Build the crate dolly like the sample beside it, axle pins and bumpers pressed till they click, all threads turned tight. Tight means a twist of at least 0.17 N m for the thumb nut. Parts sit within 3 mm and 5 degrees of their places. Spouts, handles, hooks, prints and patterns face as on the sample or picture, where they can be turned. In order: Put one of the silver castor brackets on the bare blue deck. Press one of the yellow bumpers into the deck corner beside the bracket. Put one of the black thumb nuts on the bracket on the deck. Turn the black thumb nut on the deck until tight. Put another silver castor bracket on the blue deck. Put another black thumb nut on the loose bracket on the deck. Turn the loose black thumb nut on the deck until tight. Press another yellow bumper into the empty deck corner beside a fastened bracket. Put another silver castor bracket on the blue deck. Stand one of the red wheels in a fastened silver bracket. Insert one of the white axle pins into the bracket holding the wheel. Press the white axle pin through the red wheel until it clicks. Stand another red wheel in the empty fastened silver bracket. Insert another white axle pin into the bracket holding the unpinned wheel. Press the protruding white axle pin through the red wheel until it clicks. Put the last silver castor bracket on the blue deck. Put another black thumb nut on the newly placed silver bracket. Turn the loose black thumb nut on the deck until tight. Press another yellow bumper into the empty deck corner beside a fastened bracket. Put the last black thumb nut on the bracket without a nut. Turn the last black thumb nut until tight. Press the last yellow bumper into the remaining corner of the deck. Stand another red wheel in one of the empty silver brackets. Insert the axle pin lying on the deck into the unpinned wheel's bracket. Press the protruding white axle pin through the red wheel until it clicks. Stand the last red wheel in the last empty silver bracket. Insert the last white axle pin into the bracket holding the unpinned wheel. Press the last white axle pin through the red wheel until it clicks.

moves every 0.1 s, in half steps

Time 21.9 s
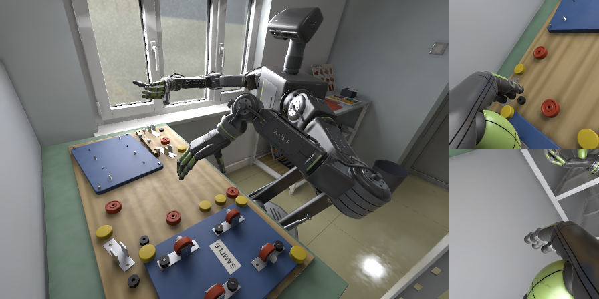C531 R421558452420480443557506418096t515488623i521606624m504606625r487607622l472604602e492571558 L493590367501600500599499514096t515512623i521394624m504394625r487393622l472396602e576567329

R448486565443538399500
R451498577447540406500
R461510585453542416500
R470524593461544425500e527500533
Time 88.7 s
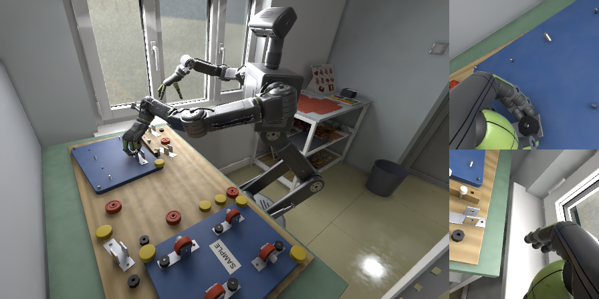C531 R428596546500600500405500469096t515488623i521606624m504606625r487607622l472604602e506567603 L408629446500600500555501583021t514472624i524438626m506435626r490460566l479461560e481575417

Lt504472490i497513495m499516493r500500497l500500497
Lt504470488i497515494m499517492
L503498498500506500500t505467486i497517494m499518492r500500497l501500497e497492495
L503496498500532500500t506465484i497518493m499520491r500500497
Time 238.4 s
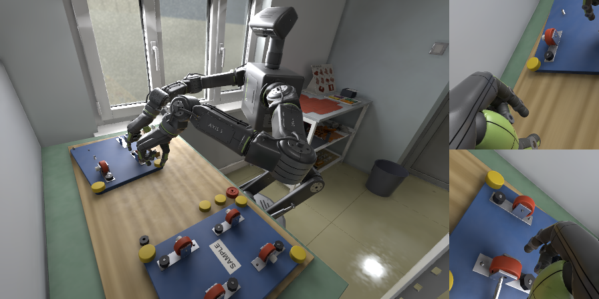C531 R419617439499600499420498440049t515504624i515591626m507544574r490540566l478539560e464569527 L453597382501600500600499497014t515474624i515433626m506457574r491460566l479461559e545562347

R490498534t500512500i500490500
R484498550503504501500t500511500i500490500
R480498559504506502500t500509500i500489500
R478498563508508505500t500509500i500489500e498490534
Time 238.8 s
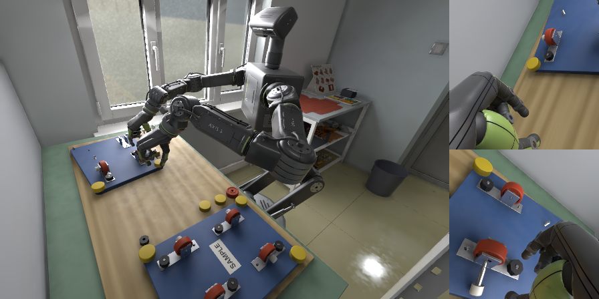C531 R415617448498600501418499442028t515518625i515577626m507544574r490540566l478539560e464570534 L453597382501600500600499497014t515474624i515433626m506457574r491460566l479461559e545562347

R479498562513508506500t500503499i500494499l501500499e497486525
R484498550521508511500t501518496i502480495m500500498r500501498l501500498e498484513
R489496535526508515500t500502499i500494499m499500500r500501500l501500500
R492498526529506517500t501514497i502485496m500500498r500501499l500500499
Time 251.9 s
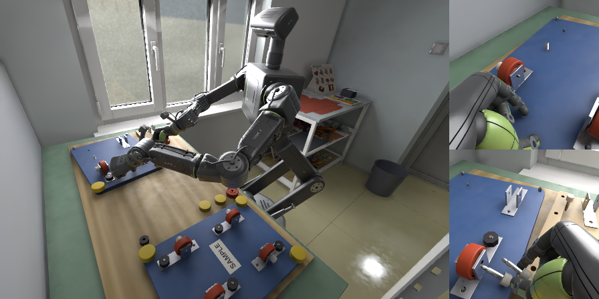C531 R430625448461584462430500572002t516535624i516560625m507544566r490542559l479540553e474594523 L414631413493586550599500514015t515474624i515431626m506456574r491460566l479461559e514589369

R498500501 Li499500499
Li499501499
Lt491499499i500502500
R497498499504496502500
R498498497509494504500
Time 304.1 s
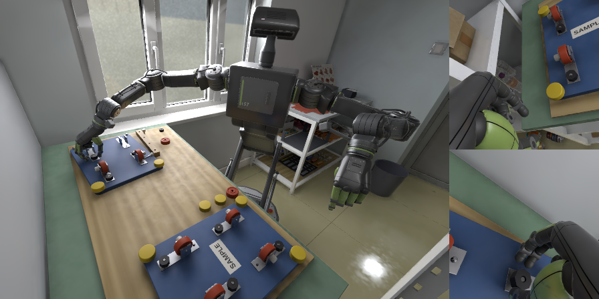C531 R371628427500600499417499445032t512522625i524569625m506569625r490540566l478539559e418565513 L583597350501600501553499585014t515474624i515433625m506457574r491460566l479461559e659562412

R489496462t503499500
R470498474t502502500
R461498493t501503500
R459496513
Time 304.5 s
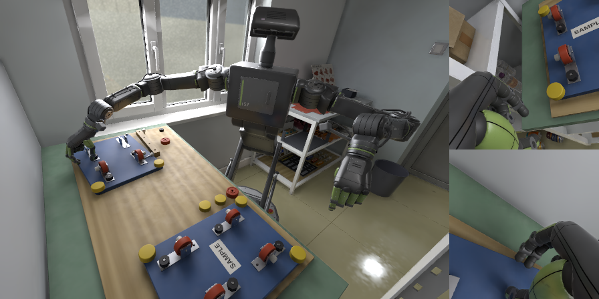C531 R365628422500600499417499444031t518523625i524569625m506569625r490540566l478539559e417568506 L583597350501600501553499585014t515474624i515433625m506457574r491460566l479461559e659562412

R471496534t498504499
R489498547t496501499
R512500551t495498500
R533502543t496494501
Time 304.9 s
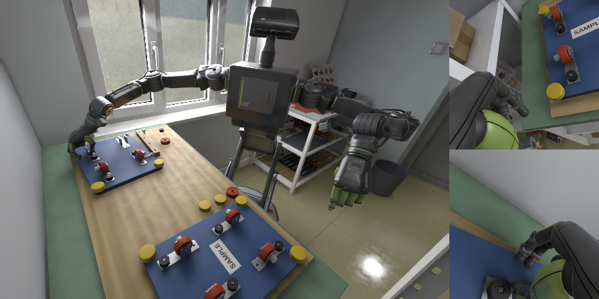C531 R363628431500600499417499445025t514530623i524569625m506569625r490540566l478539559e418566512 L583597350501600501553499585014t515474624i515433625m506457574r491460566l479461559e659562412

R545500517t498493501
R545498489t500496501
R530498484t501499500
Rt502500500
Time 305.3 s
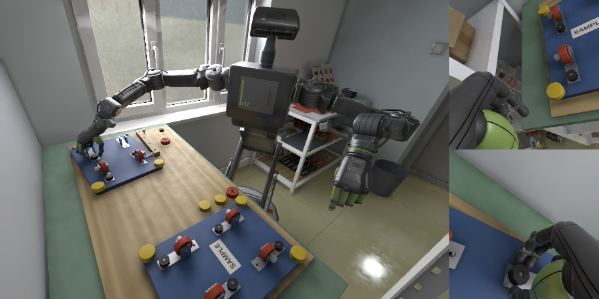C531 R371628430499600499417499445030t514524624i524569625m506569625r490540566l478539559e418564515 L583597350501600501553499585014t515474624i515433625m506457574r491460566l479461559e659562412

hold
hold
R502496480
R498496459e497512460
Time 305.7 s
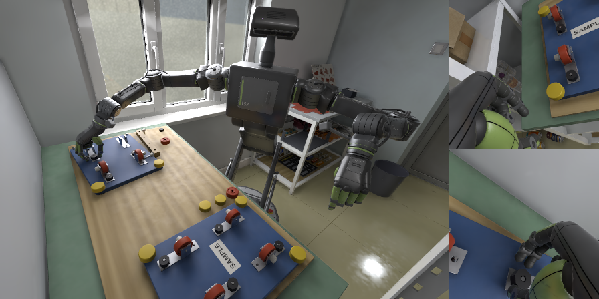C531 R371628427500600499417499444030t515524624i524569625m506569625r490540566l478539559e418565514 L583597351501600500553499585014t515474624i515433625m506457574r491460566l479461559e659562412

R485496460
R467496473
R460500496
R461498517t499502500
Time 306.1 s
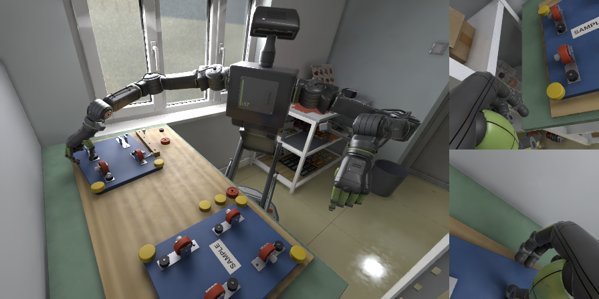C531 R364628422500600499417499444030t518525624i524569625m506569625r490540566l478539559e417568506 L583597350501600501553499585014t515474624i515433625m506457574r491460566l479461559e659562412

R474496535
R490498546t496500500
R515500544t496497500
R534500533t497495501
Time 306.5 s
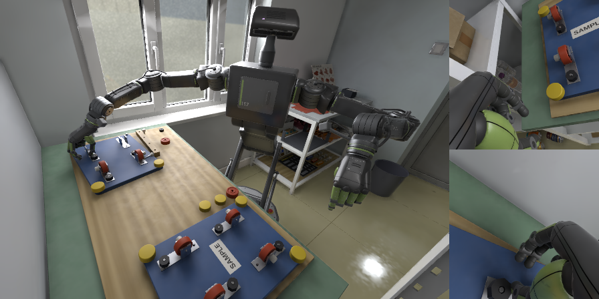C531 R364628431500600499417499445025t514529623i524569625m506569625r490540566l478539559e417565511 L583597351501600501553499585014t515474624i515433625m506457574r491460566l479461559e659562412

R543500509t499493501
R543498486t500494501
R530498468
R510498459t503498500
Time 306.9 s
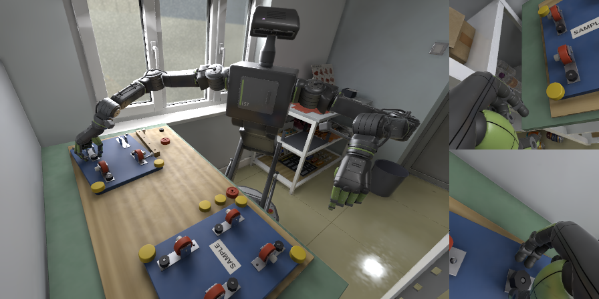C531 R371628427500600499417499445033t512521625i524569625m506569625r490540566l478539559e418565513 L583597350501600501553499585014t515474624i515433625m506457574r491460566l479461559e659562412

R487498463t503500500
R470496474t503503500
R462498495t501503500
R460498515t500505499
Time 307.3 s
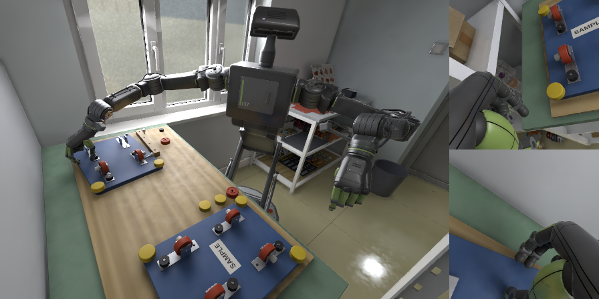C531 R365628422500600499417499444032t519522625i524569625m506569625r490540566l478539559e418568506 L583597350501600501553499585014t515474624i515433625m506457574r491460566l479461559e659562412

R473496536t498505499
R490498548t495502500
R514500550t494498500
R534502540t495495501
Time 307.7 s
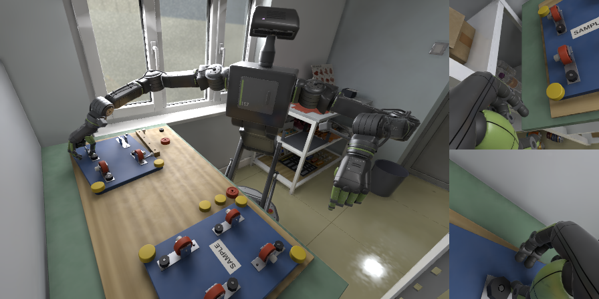C531 R363628430500600499417499445024t515530623i524569625m506569625r490540566l478539559e418565512 L583597350501600501553499585014t515474624i515433625m506457574r491460566l479461559e659562412

R544498511t498494501
R543496486t500497501
R527496483t502499500
R510498494
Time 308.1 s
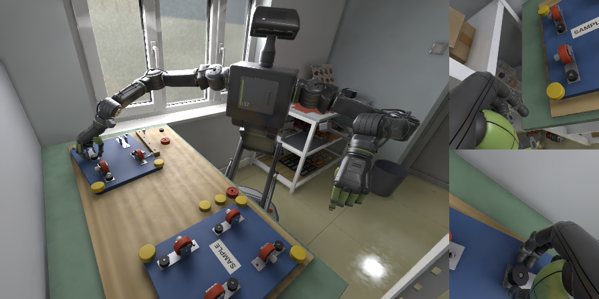C531 R371628430500600499417499445030t514525624i524569625m506569625r490540566l478539559e418564515 L583597350501600501553499585014t515474624i515433625m506457574r491460566l479461559e659562412

hold
hold
hold
hold
R502498480
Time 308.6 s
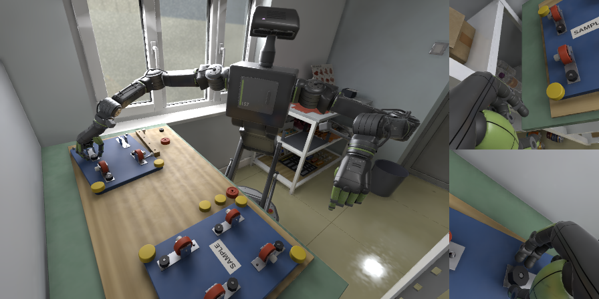C531 R371628430500600499417499445029t515525624i524569625m506569625r490540566l478539559e418564515 L583597350501600501553499585014t515474624i515433625m506457574r491460566l479461559e659562412

R500498462
R486496462
R469496472
R461498493t500502500e499502475
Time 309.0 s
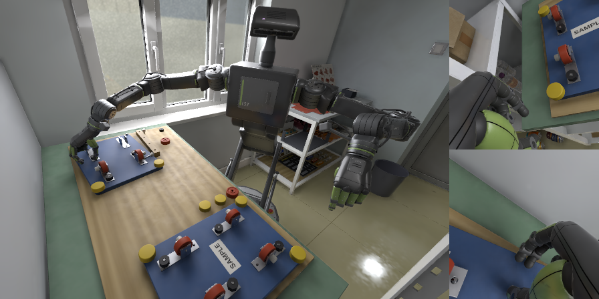C531 R368628422500600499417499444031t516523624i524569625m506569625r490540566l478539559e418568507 L583597350501600501553499585014t515474624i515433625m506457574r491460566l479461559e659562412

R460498515t499503500
R474498537
R492498547
R516500549t497497500
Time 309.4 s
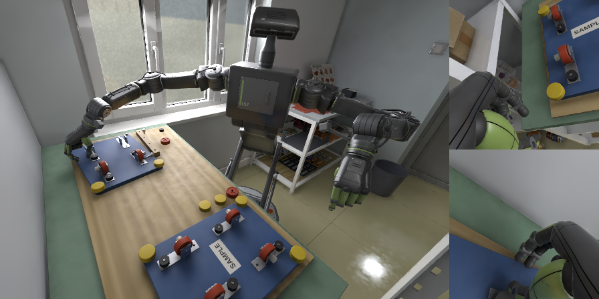C531 R362628426500600499417499445025t517529624i524569625m506569625r490540566l478539559e417566509 L583597350501600501553499585014t515474624i515433625m506457574r491460566l479461559e659562412

R536502539t498495501
R546500510t499494501
R543496486t500497500
R529496482t501499500
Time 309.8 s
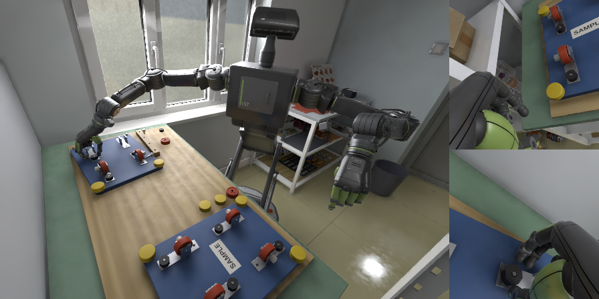C531 R370628431499600499417499445030t514524625i524569625m506569625r490540566l478539559e418564515 L583597351501600501553499585014t515474624i515433625m506457574r491460566l479461559e659562412

hold
Rt501501500
hold
R501496502498496501500
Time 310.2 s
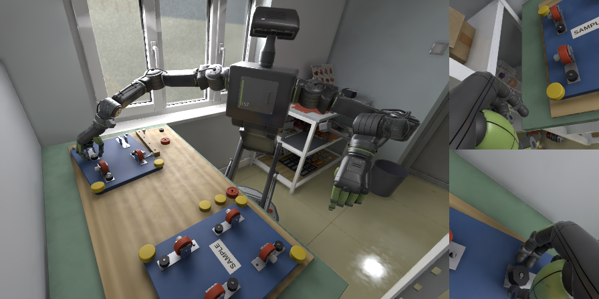C531 R371628430500600499417499445030t515524624i524569625m506569625r490540566l478539559e418564515 L583597350501600501553499585014t515474624i515433625m506457574r491460566l479461559e659562412

R501498502500472500500
R501500502502448499500
R501498502500436500500
R501496502498436501500
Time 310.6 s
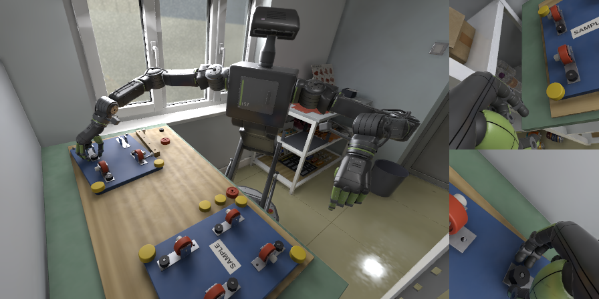C531 R371629430500600499439500421029t515525624i524569625m506569625r490540566l478539559e418563516 L583597350501600501553499585014t515474624i515433625m506457574r491460566l479461559e659562412

R499496503499436503500
R500496500501436502500
R502498499500432500500t500502500i500499500
R504498500500424500500t501507498i499496499m500497499r500500499l501500499
